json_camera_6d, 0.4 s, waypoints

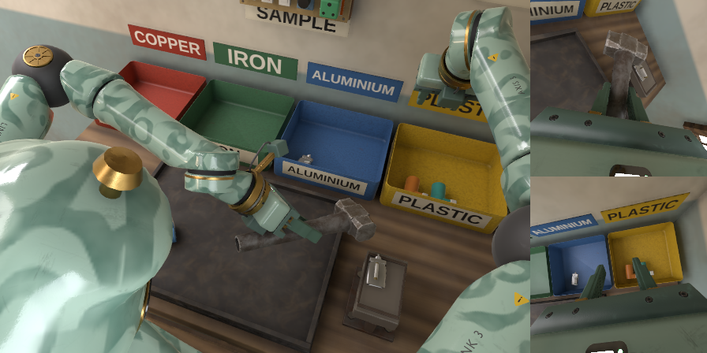R 316 -139 718, 16 19 97, 96 22 -20, 48. L 74 91 675, 73 48 49, 34 37 -86, 29. Base. Camera 711, 0 -65 -76
{"right": {"position": [0.316, -0.139, 0.718], "rotation": [0.251, -0.957, 0.144, 0.955, 0.221, -0.197], "gripper": 0.048}, "left": {"position": [0.074, 0.091, 0.675], "rotation": [0.597, -0.796, -0.101, 0.343, 0.367, -0.865], "gripper": 0.029}, "base": [0.000, 0.000, 0.000]}

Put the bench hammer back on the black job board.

{"right": {"position": [0.316, -0.138, 0.717], "rotation": [0.251, -0.957, 0.143, 0.955, 0.221, -0.197], "gripper": 0.048}, "left": {"position": [0.074, 0.096, 0.697], "rotation": [0.463, -0.883, -0.076, 0.569, 0.362, -0.738], "gripper": 0.000}, "base": [0.000, 0.000, 0.000]}
